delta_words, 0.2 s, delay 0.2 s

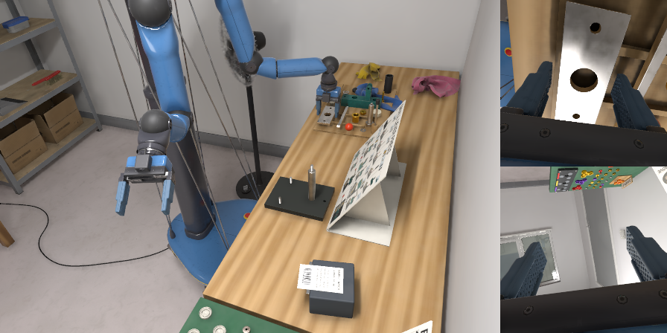R -297 580 620, -6 42 -90, 100 0 -7, 94. L 258 899 1495, -1 100 1, 92 1 -40, 70. Base. Camera 1717, -6 61 79, 100 10 0

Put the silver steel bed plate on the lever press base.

R right 0 L down 4 tipaway 0 close 40 B500500500
